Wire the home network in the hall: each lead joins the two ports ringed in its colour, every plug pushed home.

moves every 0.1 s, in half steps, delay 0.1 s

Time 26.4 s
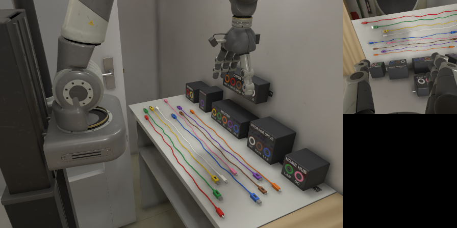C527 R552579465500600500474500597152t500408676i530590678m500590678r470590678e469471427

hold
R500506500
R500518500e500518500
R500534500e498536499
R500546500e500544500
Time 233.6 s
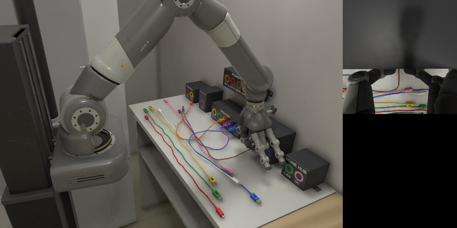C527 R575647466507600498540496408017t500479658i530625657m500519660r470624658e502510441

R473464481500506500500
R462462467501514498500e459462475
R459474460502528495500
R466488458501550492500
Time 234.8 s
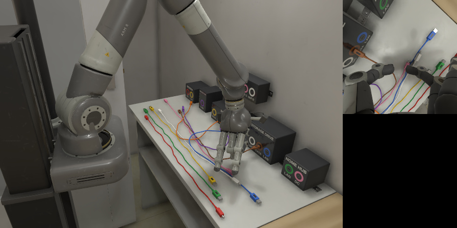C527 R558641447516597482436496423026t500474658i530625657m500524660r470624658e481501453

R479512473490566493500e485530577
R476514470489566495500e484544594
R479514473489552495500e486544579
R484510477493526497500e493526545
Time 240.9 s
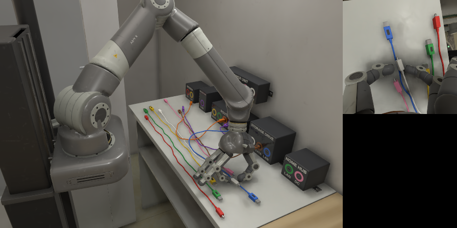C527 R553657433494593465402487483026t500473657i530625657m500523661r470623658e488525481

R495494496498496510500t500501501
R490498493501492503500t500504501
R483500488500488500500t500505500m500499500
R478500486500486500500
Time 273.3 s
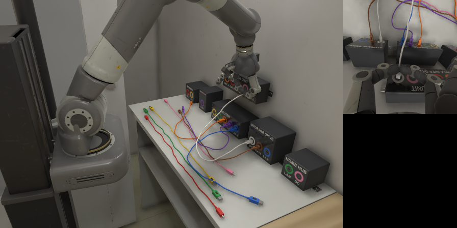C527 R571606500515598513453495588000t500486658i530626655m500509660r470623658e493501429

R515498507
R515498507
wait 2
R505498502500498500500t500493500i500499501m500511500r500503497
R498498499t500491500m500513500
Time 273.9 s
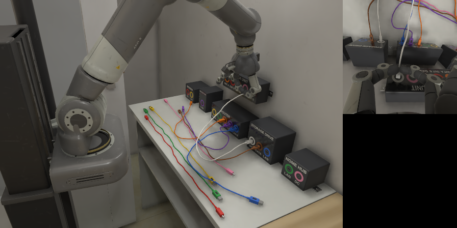C527 R571606500515598513453495588000t500486658i530626655m500509660r470623658e493501429

Rt500490500m500513500
Ri500499501m500504500
R498500499t500499500m500499500
Rt500502500
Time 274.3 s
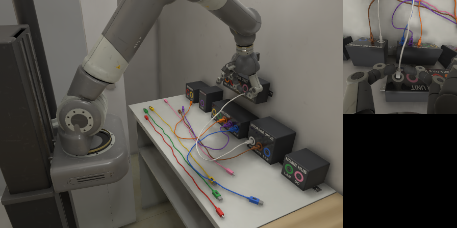C527 R571605500514598513453495588020t500477658i530625656m500521660r470623658e493501429

R496496498t500502500r500502498
R486482496
R470466498r500502498
R445468510500496500500r500504496
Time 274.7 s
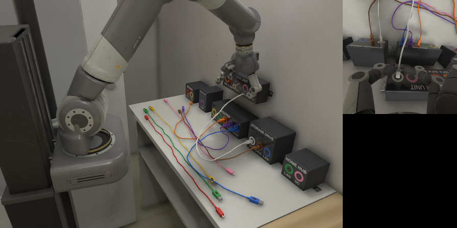C527 R569603499514598513452495588017t500479658i530625657m500519660r470622659e489498428

R423480529500490500500r500504496
R411500546500482500500
R411512556500474500500
R417522563500470500500
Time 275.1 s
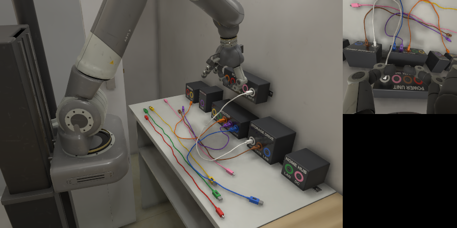C527 R551600507514598515443495582017t500479658i530625657m500519660r470622659e480494429

R422526570500466500500r500503497
R428528577500462500500
R435530580502460501500r500504496
R439532582501458503500
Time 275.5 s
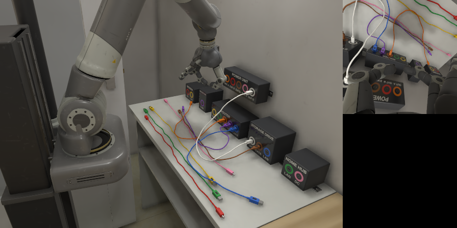C527 R534606523510598518423496564017t500479658i530625657m500519660r470622660e483496435

R440532585502456501500r500503497
R442532586503456499500
R440532585500456500500
R440532585500454500500
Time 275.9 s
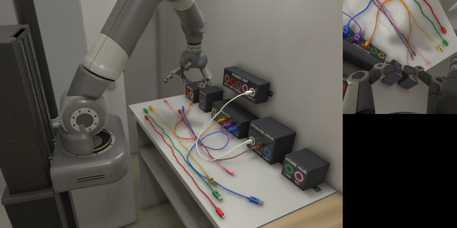C527 R521613542503598520406496535017t500479658i530625657m500519660r470621660e491504446

R442532586503454499500r500503497
R441532583503456499500
R441532583502458501500
R444536585502462501500r500503497
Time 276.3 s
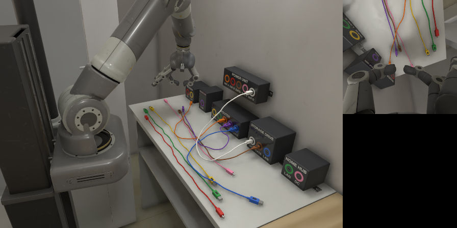C527 R507620561496598520400496500017t500479658i530625657m500519660r470620661e497515460

R449544584502464501500
R454554578503466499500r500503497
R463564573503470499500r500503497
R475564561502476501500r500506494
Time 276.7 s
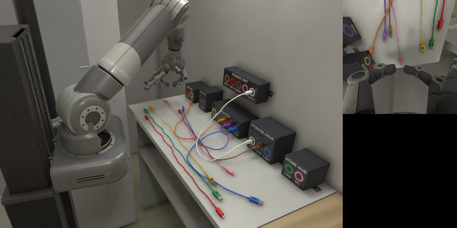C527 R496631579490598518404495473017t500479658i530625657m500519660r470618663e498530477

R485560548502482501500
R490544533503490499500
R493528521
R499514513
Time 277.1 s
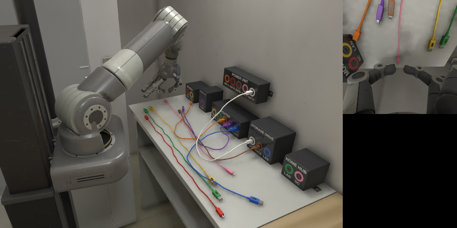C527 R492643589488598517408495461017t500479658i530625657m500519660r470619662e497541485

R499508506
hold
hold
R501500498500498500500
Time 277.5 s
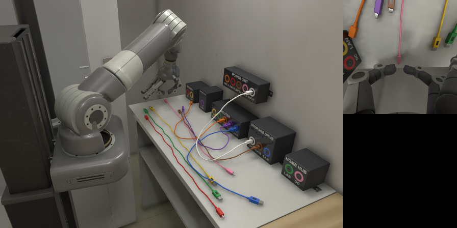C527 R492645590488598517408496462017t500479658i530625657m500519660r470619662e496542486

hold
R500500500500500500500
R500498500
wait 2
R502520495
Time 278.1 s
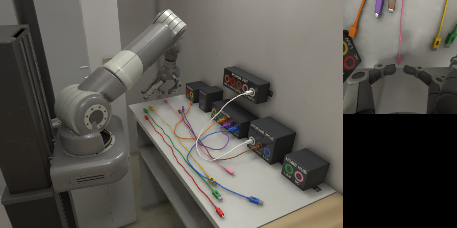C527 R492645590488598517408496461017t500479658i530625657m500519660r470619662e496542486

R503540488
R505550485
R505546485
R504534491
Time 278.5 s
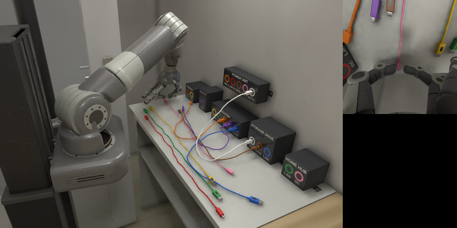C527 R493653588488598517408496461017t500479658i530625657m500519660r470619662e499545486

R502524496
hold
hold
R498502499
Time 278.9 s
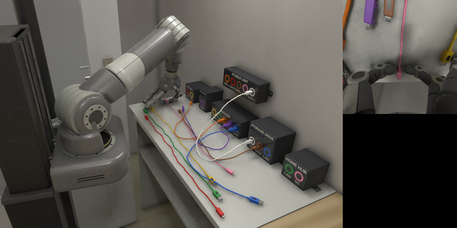C527 R493658587488598517408496461016t500479657i530625657m500519660r470619662e499546486

Rt500500501
Rt500504501m500496501
Rm500495500
Rt500504500m500495500
Rt500504500m500495500
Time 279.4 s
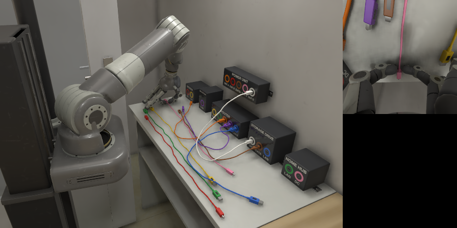C527 R493658587488598517408496461009t500482658i530625657m500514660r470619662e499546486

Rm500495500
Rt500503500m500495500
Rt500503501m500495500
Rt500504500
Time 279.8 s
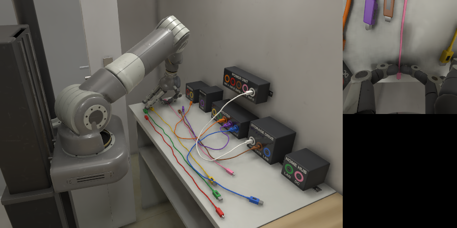C527 R493658587488598517408496461000t500486658i530625657m500509660r470619662e499546487

Rt500502499i500499501m500495497
R500502500t500503498i500497503m500494496r500504496
Ri500495504r500503497
Rm500494497r500503498
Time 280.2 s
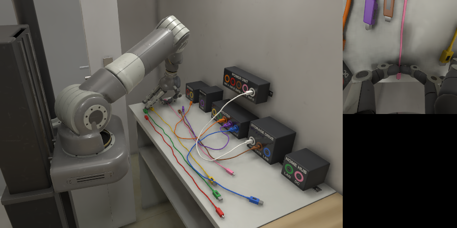C527 R493658587488598517408495461000t500486658i530624657m500509660r470618663e499546487

hold
Ri500494505r500503497
hold
Rr500499501
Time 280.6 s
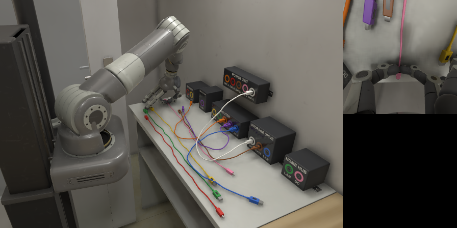C527 R493658587487598517408495461000t500486658i530623658m500508660r470620661e499547487

Rr500498502
hold
Rr500500499
Ri500505495r500507493
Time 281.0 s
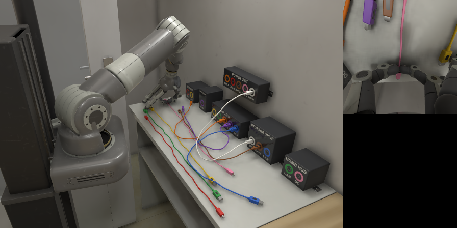C527 R493658587487598516408494461000t500486658i530623658m500508660r470618663e499547487

Ri500508492r500508493
Ri500510491
Ri500502498
Ri500497503
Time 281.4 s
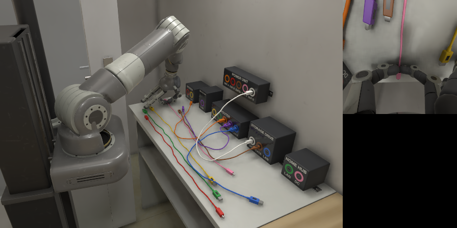C527 R493658587488598517408495461000t500487657i530631650m500509660r470626655e499546487

hold
hold
hold
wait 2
R494482493
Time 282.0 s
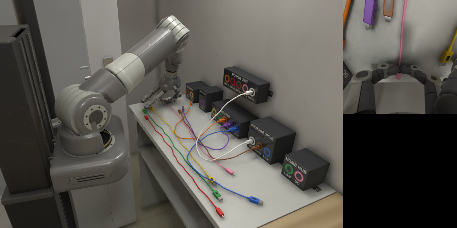C527 R493658587488598517408496461000t500486657i530627654m500509660r470626655e499546486

R490464482500504500500e504470482
R482456461500514500500
R477462439498526499500
R473470424498540499500
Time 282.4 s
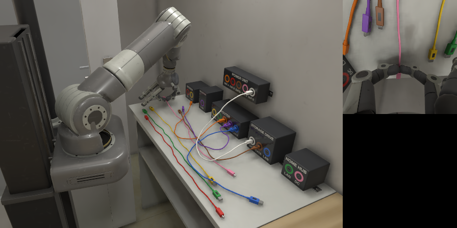C527 R490650579491598518404496471000t500486658i530627654m500508660r470626656e499535479

R476480417497548501500
R484486418496552500500
R488490424496554500500
R488494429497554501500
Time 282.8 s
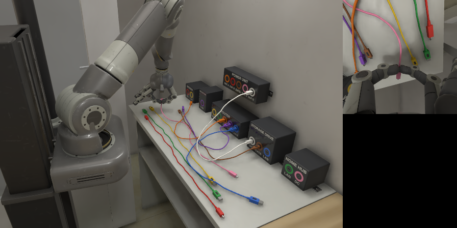C527 R486646561498598519401496511000t500486658i530627654m500508660r470626656e491517470

R492496431497554503500
R496496430497554503500
R498496431497552501500
R503496429497552501500
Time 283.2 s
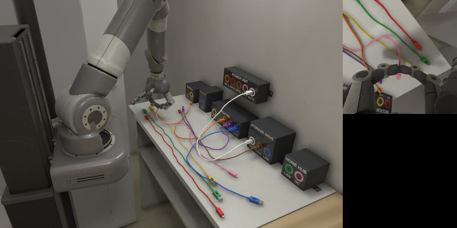C527 R485645546504598517414495550000t500486658i530627654m500508660r470626656e481507464

R509496427497554503500
R516498422497554503500
R522496418497550501500
R526496417497542501500
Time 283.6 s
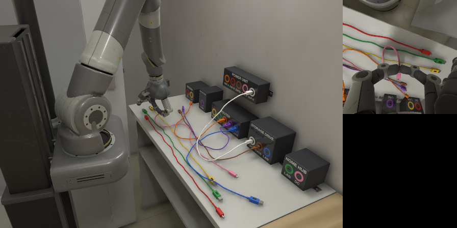C527 R488645528509599513441495580000t500486658i530627654m500508660r470626656e474499457

R530496419497534501500
R531498426497520501500
R526498437
R519498454
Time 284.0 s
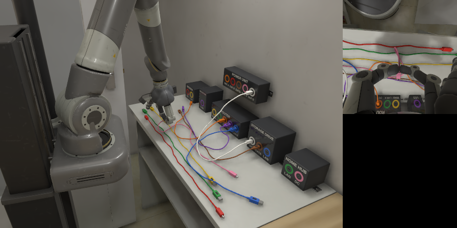C527 R495644512510599511455495589000t500486658i530627654m500508660r470626656e472495449

R511498470
R507498484
R504498491
R502500496
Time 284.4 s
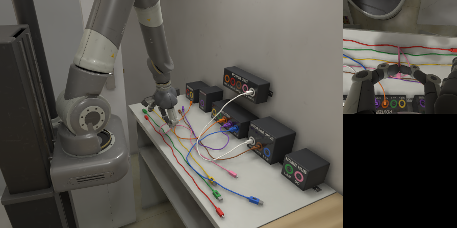C527 R496643507510599510455495589000t500486658i530627654m500508660r470626656e472494446

hold
hold
hold
R506500483500502500500
R515498463499504502500
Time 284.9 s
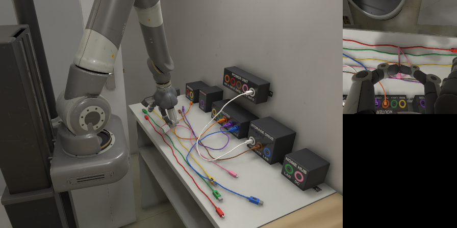C527 R497644506511599510455496589000t500486658i530627654m500508660r470626656e472494446

R522498442499508502500
R528498429498512504500
R531498422498516505500
R534496419498518505500
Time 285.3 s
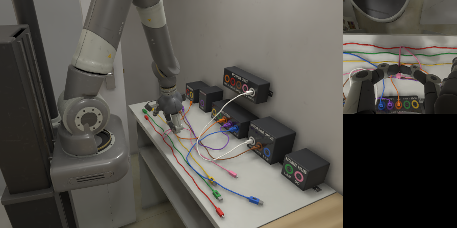C527 R503643491509599508463495593000t500486658i530627654m500508660r470626656e472492437

R535496417498518505500
R536496415498518505500
R537494418498516505500
R534494421498514504500
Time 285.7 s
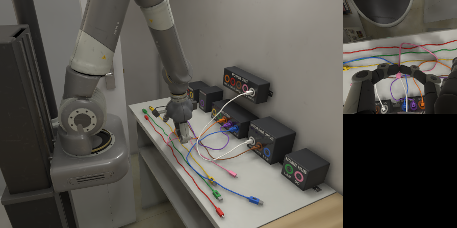C527 R511642472505600507476495597000t500486658i530627654m500508660r470626656e472490428

R530496433497508501500
R526496443497504501500
R519496458
R512496473
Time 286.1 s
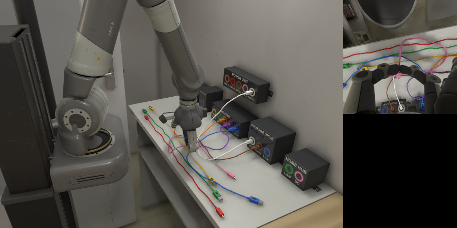C527 R516641459504600506481495598000t500486658i530627654m500508660r470626656e471489423

R507498485
R503500493
R502500496
hold
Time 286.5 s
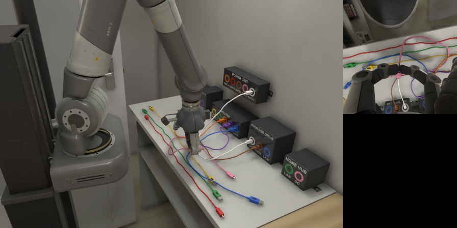C527 R517641457504600505481495598000t500486658i530627654m500508660r470626656e471489422

hold
hold
hold
hold
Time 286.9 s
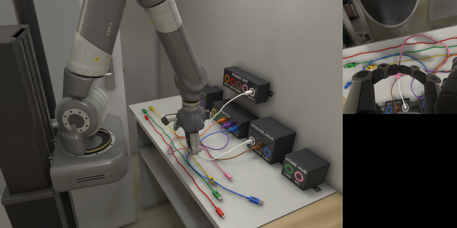C527 R517641457504600505481496598000t500486658i530627654m500508660r470626656e471489422

R501476498
R501450498
R501428498
R503412499500498500500
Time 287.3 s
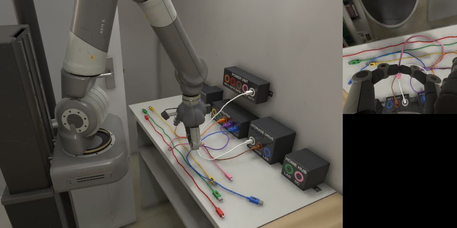C527 R518631457505600505481496598000t500486658i530627654m500508660r470626656e460486421

R504402506501496498500
R506402516501494498500
R510404531499492497500
R517410545500492496500
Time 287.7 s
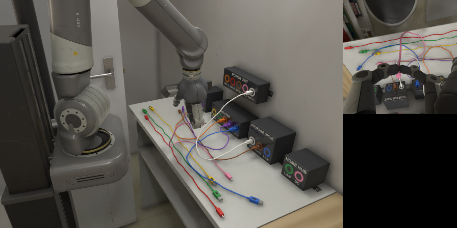C527 R519610461507600506476496597000t500486658i530627654m500508660r470626656e440484423

R524424559500490496500
R535440568502488496500
R549466577502488495500
R556490580502490495500
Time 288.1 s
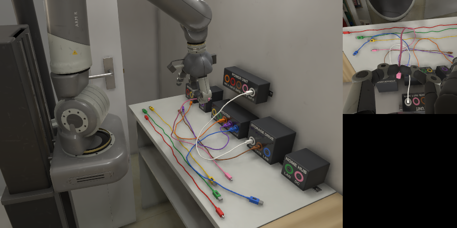C527 R527596475511599508468496595000t500486658i530627654m500508660r470626656e444484423

R562506581502490495500
R566516578503488493500
R567524574503490493500
R568526568503490493500
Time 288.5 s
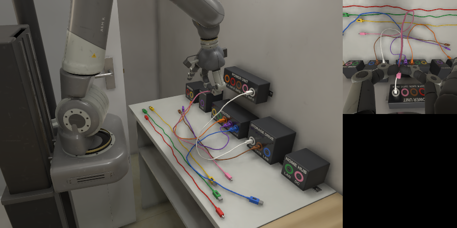C527 R541599493514599510460497592000t500486658i530627654m500508660r470626656e466488425

R567526556
R559524544502496496500
R543520531
R531514518
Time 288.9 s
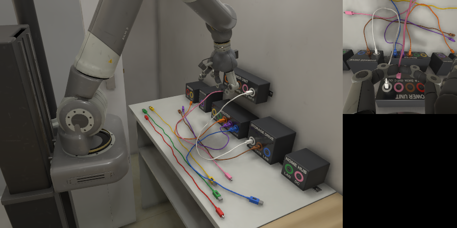C527 R553604503515598511457497590000t500486658i530627654m500508660r470626656e482495430

R518508508
R510504502
R504502502
hold
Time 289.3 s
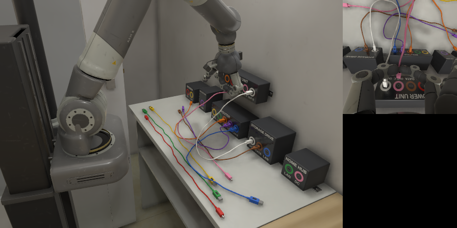C527 R556606504516598511457497590000t500486658i530627654m500508660r470626656e485496431

hold
hold
R512500508506502487500
R525502513510506478500
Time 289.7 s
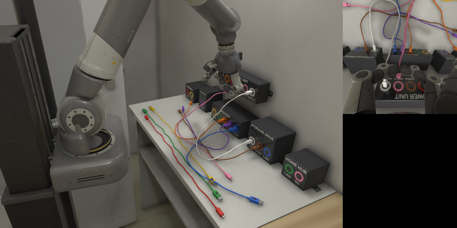C527 R558606505519597513458497590000t500486658i530627654m500508660r470626656e484496431

R526500516508504482500
R525500513505502489500
R518502508
R513500506
